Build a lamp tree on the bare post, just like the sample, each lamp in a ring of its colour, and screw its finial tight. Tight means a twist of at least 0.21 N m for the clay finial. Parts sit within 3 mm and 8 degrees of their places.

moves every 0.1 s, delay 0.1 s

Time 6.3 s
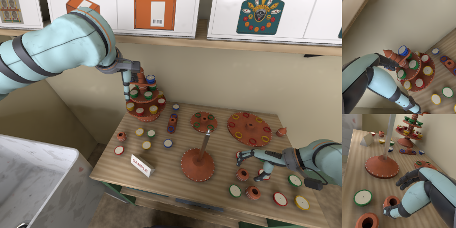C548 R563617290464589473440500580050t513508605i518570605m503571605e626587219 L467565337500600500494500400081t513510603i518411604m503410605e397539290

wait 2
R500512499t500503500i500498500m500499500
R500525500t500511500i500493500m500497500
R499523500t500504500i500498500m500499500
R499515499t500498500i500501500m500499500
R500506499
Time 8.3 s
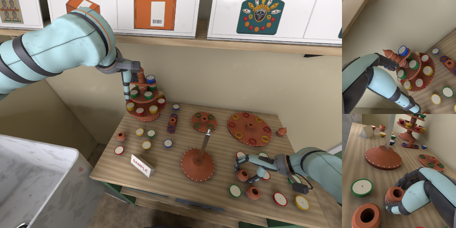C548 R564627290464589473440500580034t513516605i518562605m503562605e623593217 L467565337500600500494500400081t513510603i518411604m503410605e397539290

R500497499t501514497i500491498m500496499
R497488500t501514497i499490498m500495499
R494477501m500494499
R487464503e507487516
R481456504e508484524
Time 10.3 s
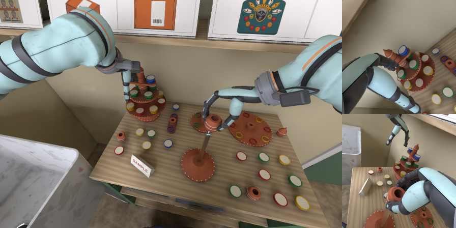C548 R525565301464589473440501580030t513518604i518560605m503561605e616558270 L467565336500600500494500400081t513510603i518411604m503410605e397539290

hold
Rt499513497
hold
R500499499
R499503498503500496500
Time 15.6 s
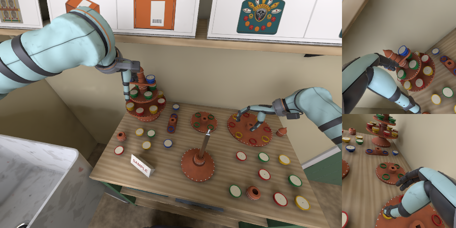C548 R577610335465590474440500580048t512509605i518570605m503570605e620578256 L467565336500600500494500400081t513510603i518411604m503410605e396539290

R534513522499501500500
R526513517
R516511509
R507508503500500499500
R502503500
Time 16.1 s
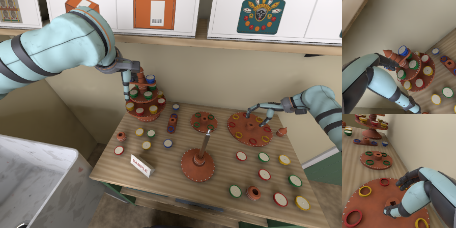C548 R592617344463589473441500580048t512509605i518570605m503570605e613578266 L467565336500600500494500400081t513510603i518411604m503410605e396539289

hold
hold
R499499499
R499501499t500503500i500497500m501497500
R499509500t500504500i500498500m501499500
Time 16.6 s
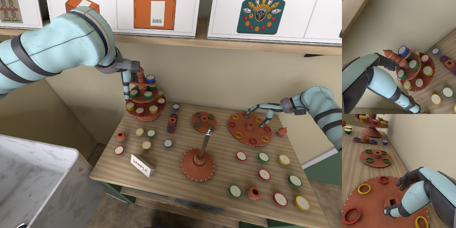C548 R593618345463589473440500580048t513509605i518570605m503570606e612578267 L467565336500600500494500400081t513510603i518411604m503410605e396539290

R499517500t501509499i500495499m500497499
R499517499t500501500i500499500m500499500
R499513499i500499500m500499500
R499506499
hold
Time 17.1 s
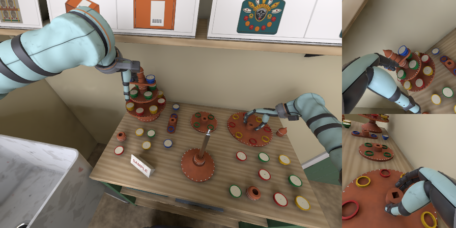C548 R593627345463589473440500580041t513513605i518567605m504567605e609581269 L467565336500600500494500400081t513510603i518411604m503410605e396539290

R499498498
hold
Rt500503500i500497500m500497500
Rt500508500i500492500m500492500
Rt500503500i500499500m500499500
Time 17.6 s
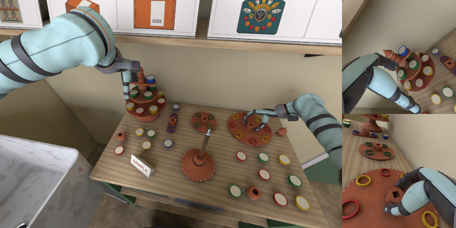C548 R593627345463589473440500580039t513513605i518565605m504565605e609581269 L467565336500600500494500400081t513510603i518411604m503410605e396539290

Rt501510498i500494499m500497499
Rt500503500i500496500m500496500
Rt500499500
Rt500502500i500499500m499500500
Rt501513497i499493498m500498499
Rt502523494i499488497m500495498
Rt502524492i499486496m501493498
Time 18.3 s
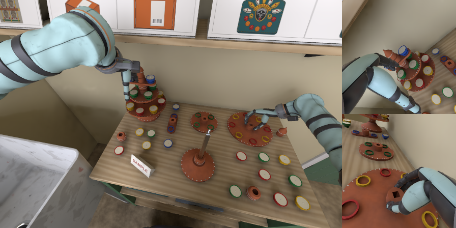C548 R593627345463589473440500580029t513519604i518560605m503561605e609581269 L467565336500600500494500400081t513510603i518411604m503410605e397539290

R499496499t502524492i499484495m500492497
R496489497m500491497
R492480493500501499500i500484496
R485470485501502500500
R478463477501503500500
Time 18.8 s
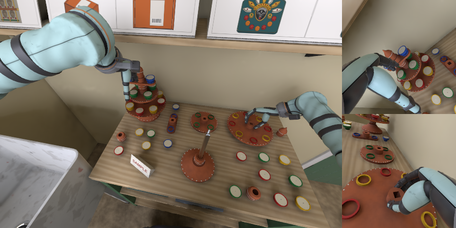C548 R590622343464589473441501581027t512521604i518560605m503561605e611581265 L467565336500600500494500400081t513510603i518411604m503410605e396539289

R474461472500503500500
R472462470499502501500
R471463470499502501500
R471463470500502501500
R471462470500502501500
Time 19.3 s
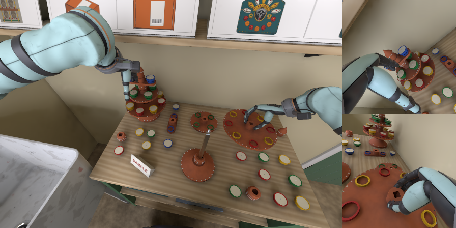C548 R576603328463590476446500584027t512521604i518559605m503561605e624575251 L467565336500600500494500400081t513510603i518411604m503410605e396539290

R471462470500502501500
R470461472499502501500
R471459476499502501500
R472455483
R473452490500499501500
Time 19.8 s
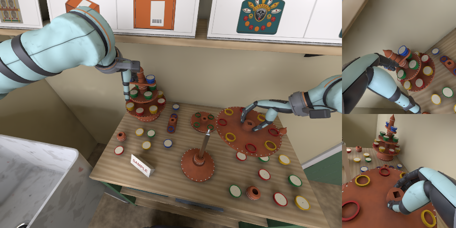C548 R560583314462590477449501586027t512521604i518559605m503561605e629562245 L467565336500600500494500400081t513510603i518411604m503410605e396539290

R474451497500498501500
R475452501500497501500
R472458499500496501500
R469467495500496500500
R466480489501497500500e487499524
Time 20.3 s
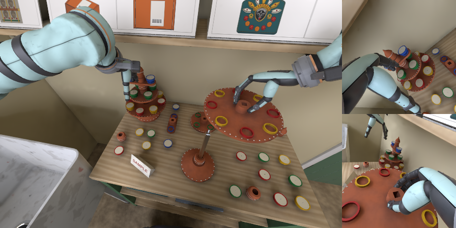C548 R545560313463589475445501583027t512521604i518559605m503561605e625551256 L467565336500600500494500400081t513510603i518411604m503410605e397539290

R463493482501497501500e488504520
R463505478
R466512477500498500500
R476512482
R487509489500499501500t504523492
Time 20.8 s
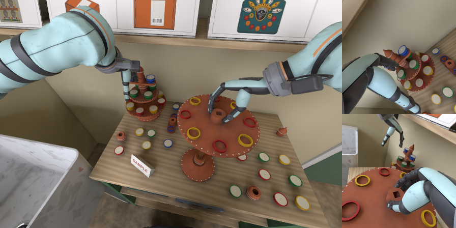C548 R527562303464590473441501581027t512521604i518559605m503561605e619551267 L467565336500600500494500400081t513510603i518411604m503410605e397539290

R495504494
hold
hold
hold
R499503498502501498500
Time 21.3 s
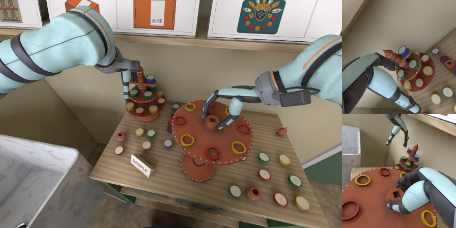C548 R524564301464589473441500580027t513521604i518560605m503561605e618553268 L467565336500600500494500400081t513510603i518411604m503410605e397539290

R499509498503503496500
R499510498
R500509498
R500508499501500500500
R500508499
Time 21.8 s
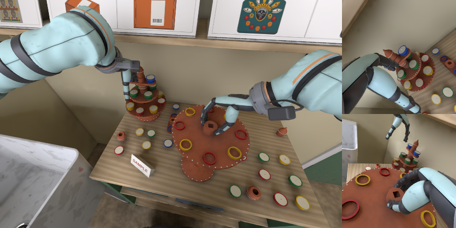C548 R524570301466591476443500582027t513521604i518560605m503561605e618554267 L467565336500600500494500400081t513510603i518411604m503410605e397539290

R500508498
R500506499
R500503499i498483495
hold
hold
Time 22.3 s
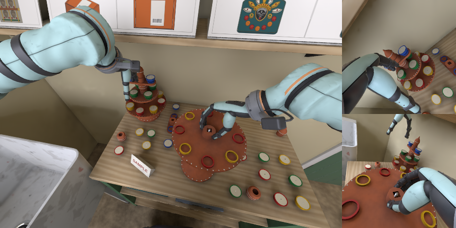C548 R524574301466591477443499582027t513521604i517560605m503561605e619558266 L467565336500600500494500400081t513510603i518411604m503410605e397539290

hold
R500510499
R500524499500499500500
R500534499e498529494
R500539499500499500500
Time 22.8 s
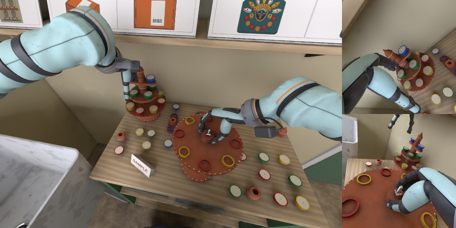C548 R524582301466591476442500582027t513521604i517560605m503560605e619561265 L467565336500600500494500400081t513510603i518411604m503410605e397539290

R500540499
R500538499
R500531498501499499500
R500523498
R500516499500500500500
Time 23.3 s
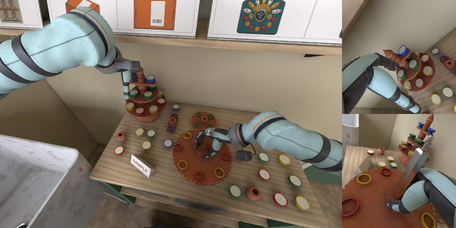C548 R524604301467591476441500581027t514521604i517560605m503560605e618577260 L467565336500600500494500400081t513510603i518411604m503410605e397539290

R500509499
R500503499
Rt501523492i500484495m502492498
hold
hold
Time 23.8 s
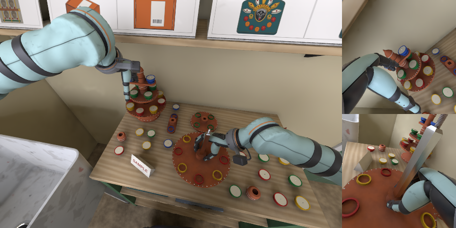C548 R524608301467591476441499581027t513520604i517560605m503560605e617581258 L467565336500600500494500400081t513510603i518411604m503410605e397539290

R499499499t501512497i500492498m500496499
Rt501500500i499500500m499500500
Rt501499500i499501500m499501500
Rt501499500i500502500m500502500
Rt501499500i500502500m500502500
Rt501498500i500503500m500503500
R500498499t500491500i500508500m500508500
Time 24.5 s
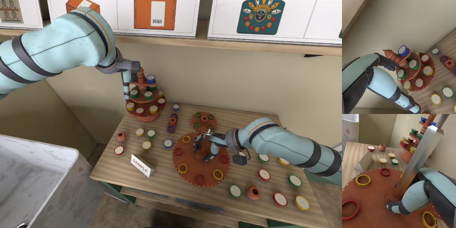C548 R524608301467591476441500581032t513518604i517562605m503563605e617581258 L467565337500600500494500400081t513510603i518411604m503410605e397539290

Rt500491500
Ri501505500m500504500
hold
hold
hold
R505494501501499499500
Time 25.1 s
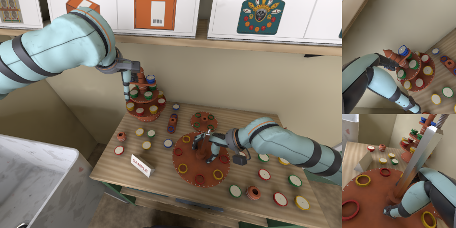C548 R524608301467591476441500581049t513509604i518570605m503570605e617581258 L467565337500600500494500400081t513510603i518411604m503410605e397539290

R514485506501499498500
R526481508503498496500t499500500
R537484508505496493500e516478486
R544491506507495491500e517480479
R547499503509494490500e517482475
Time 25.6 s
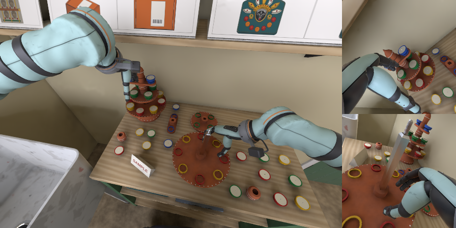C548 R536602305474594479438500578049t513508604i518570605m503570605e623572255 L467565337500600500494500400081t513510603i518411604m503410605e397539290

R547508502509494489500e515486473
R545516501509494489500e511490474
R539522501508495490500e508498476
R532528500507496492500
R524527500505497494500
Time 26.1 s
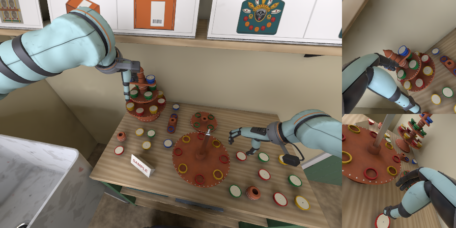C548 R561609307493600494430500571049t512508604i518570605m503570605e630565240 L467565337500600500494500400081t513510603i518411604m503410605e397539290

R514521499504498496500
R506513499503499497500
R502505499501499498500
hold
hold
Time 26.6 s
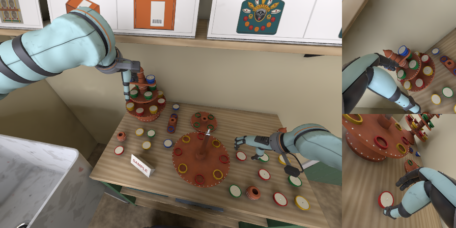C548 R569619307500600500427500568049t512508604i518570605m503570605e631569235 L467565337500600500494500400081t513510603i518411604m503410605e397539290

L500494495t500498501i500502501m500503500
L502493490500501500500t500492501i500508501m500508500
L505507483500503500500t500489501i500511501m500512500
L506526477500504500500t500487500i500512500m500512500
L505539478500503500500t500489500i500511500m500512500
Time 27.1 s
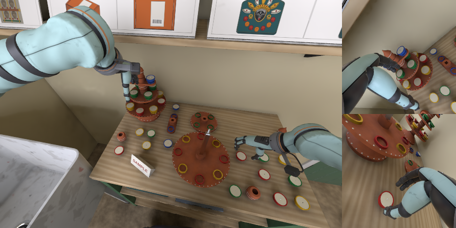C548 R569619307500600500427500568049t512508604i518570605m503570605e631569235 L468565333500600500492500400072t513503605i518419606m504418605e396539289

L504546482500503500500t500489500i500506500m500504500
L504549486t500497500i500501500m500501500
L503549488500501499500t500494500i500503500m500502500e499536499
L502549490500501499500t501480497i500513499m500508499e498539496
L501549492500501500500t500501500i500501500m500502500
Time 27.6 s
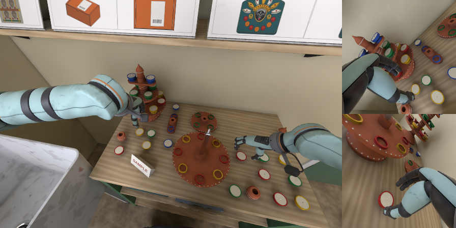C548 R569619307500600500427500568049t512508604i518570605m503570605e631568235 L471591324500600500488500401050t513491605i518428605m504427605e394553289

L501547493500501500500i500497500
L501544494500501500500
L500534496m500499500
L500524497
L500512498
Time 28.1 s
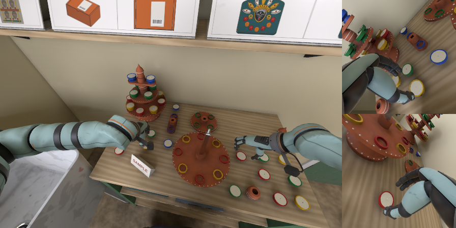C548 R569619307500600500427500568049t512508604i518570605m503570605e631569235 L472616321500600500486500401049t513491605i518430605m504429605e394571285

hold
hold
hold
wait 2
L499497499
hold
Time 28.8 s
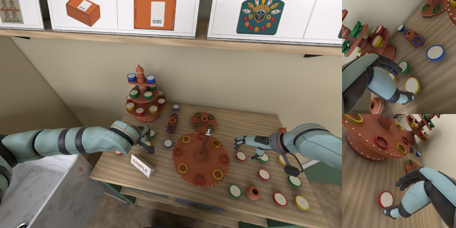C548 R569619307500600500427500568049t512508604i518570605m503570605e631569235 L472619321500600500486500401049t513491605i518430605m504429605e394573285

L499497499
hold
hold
L500510499500501500500t500499500
L500521499i500501500m500501500
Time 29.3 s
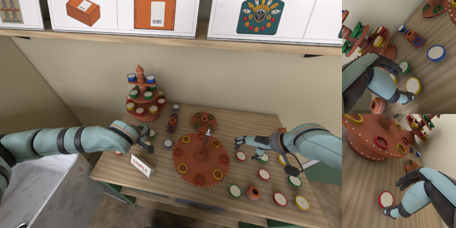C548 R569619307500600500427500568049t512508604i518570605m503570605e631569235 L472619321500600500486500401049t513491605i518430605m504429605e394573285

L500520499
R499498499 L499513499
L499506498m500501500
L500501498
hold
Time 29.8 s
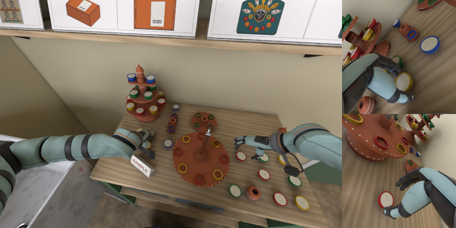C548 R568619307500600500427500568049t512508604i518570605m503570605e631569235 L472628320500600500485500401047t513491605i518431605m504430605e395578283

hold
Lt500497500i500503500m500503500
Lt500492500i500508500m500508500
Lt500498500i500501500m500501500
Lt500494499i500503499m500502499
Lt500497500i500505500m500504500
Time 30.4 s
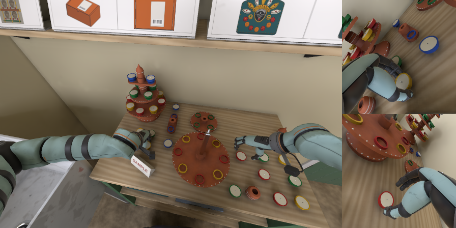C548 R568619307500600500427500568049t512508604i518570605m503570605e631569235 L472628320500600500485500401039t513486605i518435605m504435605e395578283

Lt500496500i500505500
Lt500501500i500501500m500504500
Lt500496500i500501500m500499500
Lt500491498i500503499m500500499
Lt501487498i500506499m500501499
L500497499i500507499m500503499
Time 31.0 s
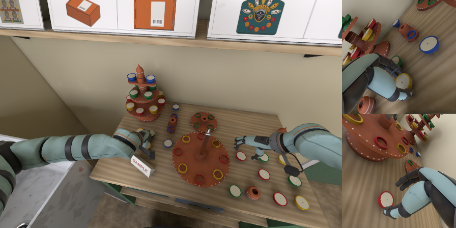C548 R568619307500600500427500568049t512508604i518570605m503570605e631569235 L472628320500600500485500401034t513484604i518438605m504437605e395578283

L501488499i500508499m500505499
L505478499500501500500
L512468499500503500500m500505499
L520460498500504500500
L529460497500505500500
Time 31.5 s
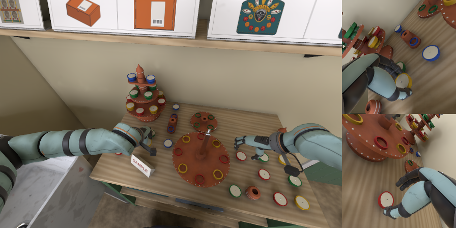C548 R568619307500600500427500568049t512508604i518570605m503570605e631569235 L475619320500600500483500401032t513482604i518439605m503437605e396574286

L536464497500506500500
L542471497500507500500
L546478496500508499500
L548486496500509499500
L546492496500509500500
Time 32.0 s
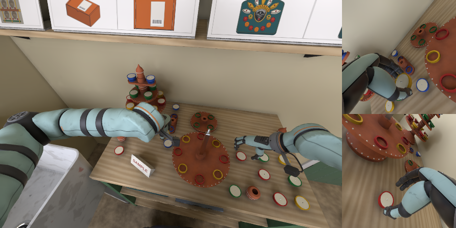C548 R568619307500600500427500568049t512508604i518570605m503570605e631569235 L495602319500600500471500404032t513483604i518439605m503437605e414566298

L536498496501507500500
L524503497501504499500
L512504498500502499500
L503504499500502499500
L500502499
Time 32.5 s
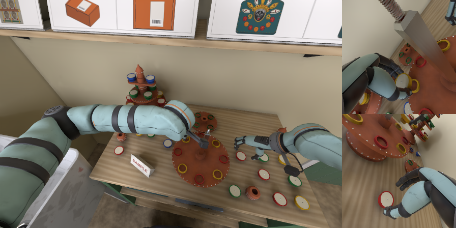C548 R568619307500600500427500568049t512508604i518570605m503570605e631569235 L513602318499600500461500408032t513483604i518439605m503437605e429567302

hold
hold
L500502498
L499505497
L499505498
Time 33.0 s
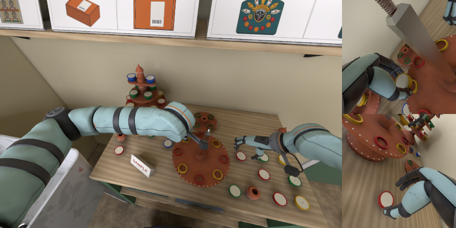C548 R568619307500600500427500568049t512508604i518570605m503570605e631569235 L513603318500600500460500408032t513483604i518439605m503437605e429569302

L499505499
L499505499
L499503499
hold
L499499499
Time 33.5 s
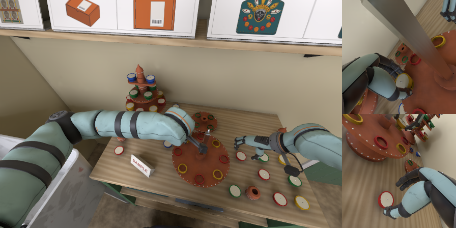C548 R568619307500600500427500568049t512508604i518570605m503570605e631569235 L513607317500600500460500408032t513483604i518439605m503437605e429571301

hold
hold
Lt500492499i499506499m500503500
Lt500497500i500502500m500501500
Lt500501500i500499500m500499500
Lt500501500i500499500
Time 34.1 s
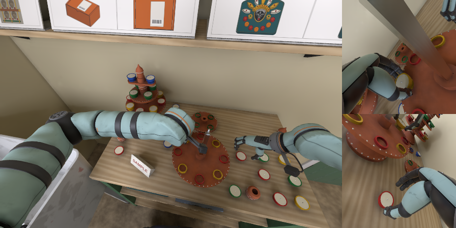C548 R568619307500600500427500568049t512508604i518570605m503570605e631569235 L513607317500600500460500408033t513484605i518438606m503437605e429571301

Lt500501500i500498500m500498500
Lt500502500i500497500m500497500
Lt500506500i500494500m500494500
Lt500507500i500494500
Lt500505500
hold
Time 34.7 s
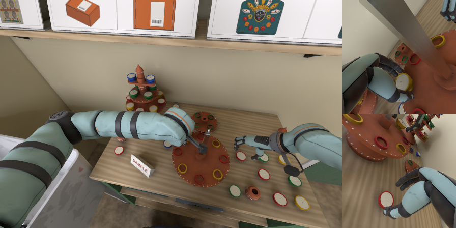C548 R568619307500600500427500568049t512508604i518570605m503570605e631569235 L513607317500600500460500408047t513490605i518431606m503431605e429571301

L498498499
L496493499
L493487499
L483485498500499500500
L471487498
L460490498500498500500
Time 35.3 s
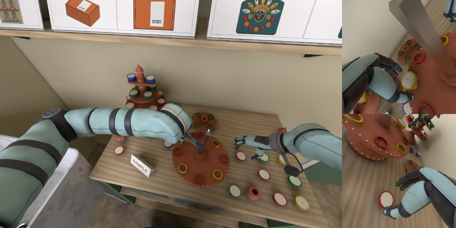C548 R568619307500600500427500568049t512508604i518570605m503570605e631569235 L511604317500600500460500408049t513491605i518430606m503430605e425568301

L453493497
L450497497500498500500
L449501497
L450504497499498501500
L450507498499498501500
